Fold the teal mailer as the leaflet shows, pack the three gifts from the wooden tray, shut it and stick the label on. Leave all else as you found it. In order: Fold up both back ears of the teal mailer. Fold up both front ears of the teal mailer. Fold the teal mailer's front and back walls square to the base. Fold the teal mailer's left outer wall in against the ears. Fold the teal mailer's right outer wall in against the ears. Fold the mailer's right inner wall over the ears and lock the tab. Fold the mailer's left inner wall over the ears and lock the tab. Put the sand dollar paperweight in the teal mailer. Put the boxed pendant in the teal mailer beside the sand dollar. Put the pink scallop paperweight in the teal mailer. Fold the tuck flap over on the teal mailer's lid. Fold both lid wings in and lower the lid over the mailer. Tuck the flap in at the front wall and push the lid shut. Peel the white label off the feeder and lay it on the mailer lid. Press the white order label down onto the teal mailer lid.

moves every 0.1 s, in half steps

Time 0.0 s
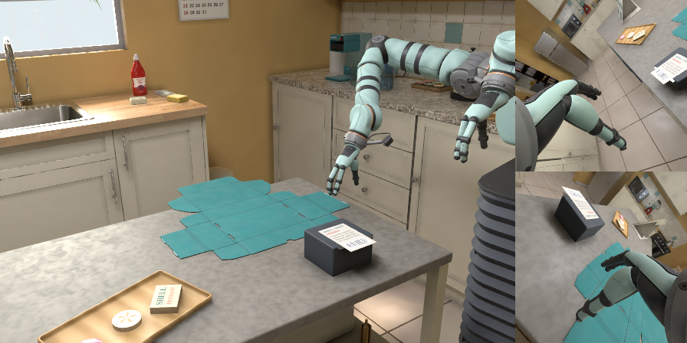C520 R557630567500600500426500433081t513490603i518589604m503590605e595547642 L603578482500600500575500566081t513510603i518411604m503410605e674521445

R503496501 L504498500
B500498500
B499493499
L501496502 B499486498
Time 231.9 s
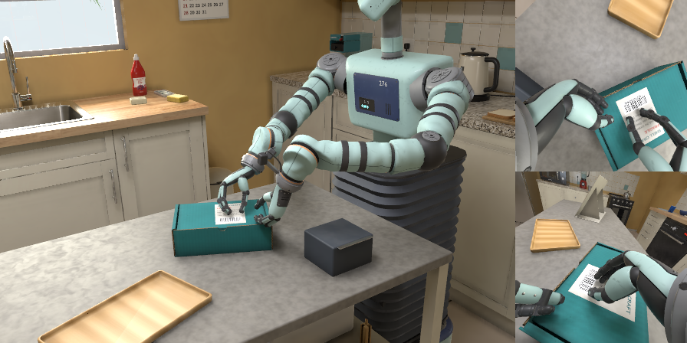C520 R482631535505584446400500491019t513524604i518554605m504556606e519602635 L497629527443549566495418556012t513474605i517447605m503450604e595591522

R505500466m500501501 Lm498490503
R503498471e513464469 Lm498489503
R502498481e508470476
Rm499501500e505484488 Lm499489502
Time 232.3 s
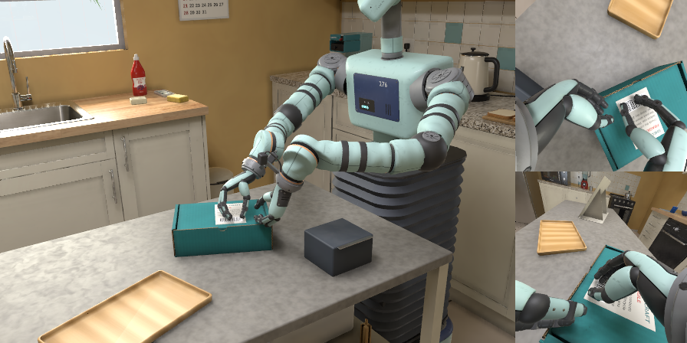C520 R483632529505584446400500491018t513524604i518554605m504556606e522595628 L497629527444549566495418556013t513474605i517447605m503450605e595591522

Rm499501500 Lm499488502
Rm499500500
Lm499487503
Rm500499500
R501500506 Lm499487503
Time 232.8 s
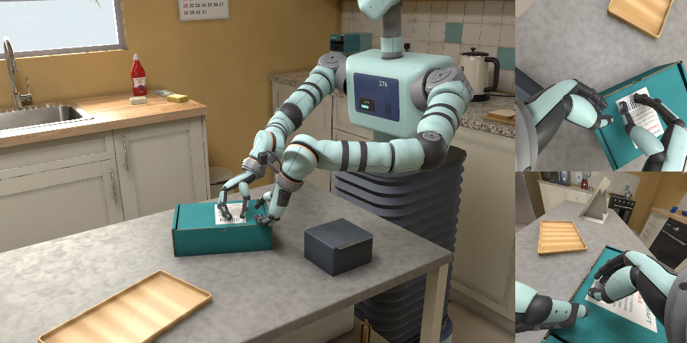C520 R483632529505584446400500491018t513524604i518554605m503556606e522595628 L497629527443549566495418556013t513474605i517447605m504449604e595591522

R499500512 Lm499486503
R498500519m500499499
R498500528
R497500538 Lm498486503
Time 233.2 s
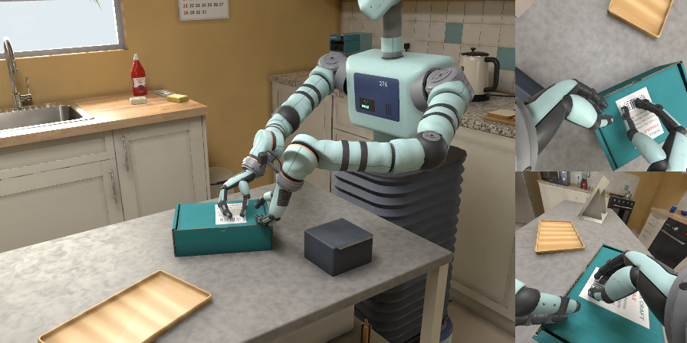C520 R483632532505584446400500491017t513524604i518554605m503554605e519599632 L497629527444549566495418556013t513474605i517447605m504449605e595591522

R497500542
R497500542 Lm498486503
R497500542m500501501 Lm499486503
R497500542 Lm499485503
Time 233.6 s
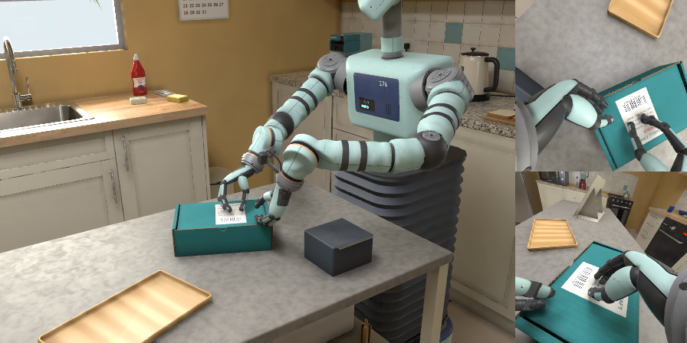C520 R482632541505584445400500491017t513524604i518554605m503553604e515606641 L497629527444549566495418556013t513474605i517447605m503448605e595591522

R497500542m500502501
R496500540
R496500536m500502501e485512532
R496500531m500502501
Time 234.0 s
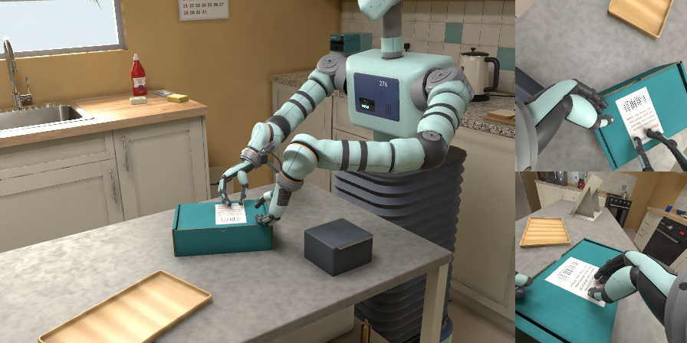C520 R481631550505584445400500491017t513524605i518554605m504554605e513610649 L497629527444549566495418556014t513474605i517447605m503448605e595591522

R497502521 Lm499486503
hold
R499502503m499502501
hold
hold
